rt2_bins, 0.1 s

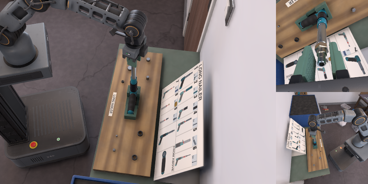R 533 -286 301, -1 1 -100, 66 75 0, 27. Camera 356 -950 1132, 16 52 -84, 97 -26 2

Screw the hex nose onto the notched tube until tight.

0 128 128 128 128 128 169 183
